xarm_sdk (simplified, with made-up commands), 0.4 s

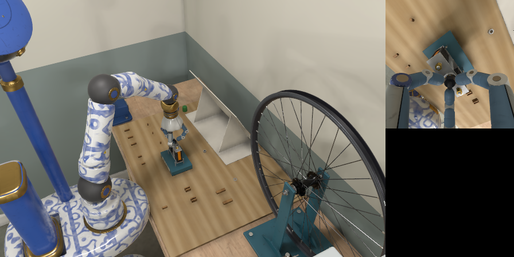R 423 194 143, 0 0 -100, 42 -91 0, 22, tips 0 -19 133, 17 9 133, -16 9 133. Base. Camera 87 -810 1140, 29 69 -66, 90 -43 -4
arm.set_servo_cartesian([423.3, 193.6, 143.4, 179.7, 0.1, 24.9])
arm.set_gripper_position(131)
arm.move_thumb(0.0, -19.3, 132.6)
arm.move_index(16.6, 9.4, 132.9)
arm.move_middle(-16.1, 8.8, 132.6)
base.move(0.0, 0.0, 0.0)

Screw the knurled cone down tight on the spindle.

arm.set_servo_cartesian([423.6, 193.9, 143.0, 180.2, 0.3, 75.5])
arm.set_gripper_position(151)
arm.move_thumb(0.0, -20.6, 132.6)
arm.move_index(17.5, 9.8, 133.0)
arm.move_middle(-18.6, 10.4, 132.7)
base.move(0.0, -0.1, 0.0)
